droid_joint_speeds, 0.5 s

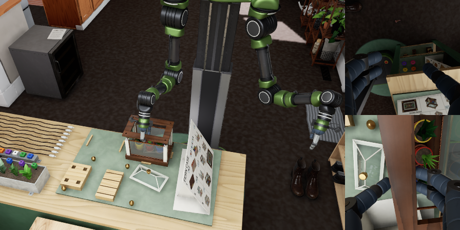R joints 12 -5 114 7 -73 168, 475 -291 1046, -5 0 -100, -100 0 5, 31, tips 0 -23 144, 12 24 147, -12 24 147. L joints 51 18 107 37 -103 131, 436 559 1174, 0 0 -100, 97 -24 0, 59, tips 0 39 145, 12 -38 147, -12 -38 147. Torso joints 825. Base. Camera 1560 82 2301, -71 -15 -69, -21 98 1

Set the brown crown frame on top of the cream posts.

[0.00, -0.01, -0.05, 0.00, 0.06, -0.01, 0.88, 0.000, 0.000, 0.000, 0.000, 0.000, 0.000, 0.000, 0.000, 0.000, 0.00, 0.00, 0.00, 0.00, 0.00, 0.00, 0.52, 0.000, 0.000, 0.000, 0.000, 0.000, 0.000, 0.000, 0.000, 0.000, 0.000, 0.000, 0.000, 0.000]
